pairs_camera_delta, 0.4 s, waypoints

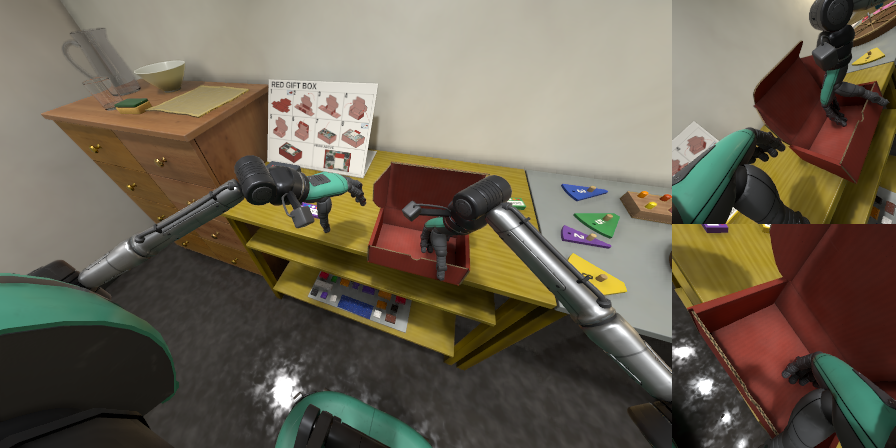R 231 84 536, 7 89 46, 4 -46 89, 87, tips 16 -8 124, 21 94 126, 5 93 126, -12 99 122, -28 99 105. L 18 -23 515, 29 53 80, -77 63 -14, 88, tips 15 5 125, 21 -99 125, 4 -98 125, -13 -99 121, -27 -99 105. Base. Camera 1223, -8 -67 -74

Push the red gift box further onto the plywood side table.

R: position x=+24 y=-31 z=+39 rotation rx=-1.7 ry=+0.3 rz=+0.3 grip=+9 thumb thumb_x=-1 thumb_y=+6 thumb_z=+1 index index_x=-1 index_y=+9 index_z=-1 middle middle_x=-2 middle_y=+20 middle_z=-2 ring ring_x=+0 ring_y=+0 ring_z=+0 little little_x=+0 little_y=+0 little_z=+0 | L: position x=+19 y=-33 z=+29 rotation rx=-1.6 ry=-3.0 rz=-0.7 grip=+1 thumb thumb_x=+0 thumb_y=+0 thumb_z=+0 index index_x=+0 index_y=+0 index_z=+0 middle middle_x=+0 middle_y=-1 middle_z=+0 ring ring_x=+0 ring_y=+1 ring_z=+0 | base forward=+0 left=+0 turn_left=+0.0
